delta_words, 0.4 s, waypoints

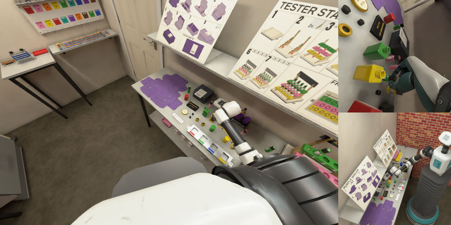R 360 650 478, 46 87 20, -40 0 92, 6, tips 15 30 124, 16 59 125, 6 44 73, -10 40 64, -21 40 58. Base. Head -14 55. Camera 711, 0 82 57, 100 0 0

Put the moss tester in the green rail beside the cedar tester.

R left 4 up 34 near 3 tipaway 1 tipright 1 close 6t501509498i501493498m500500496r500500496l501501497 B500500500
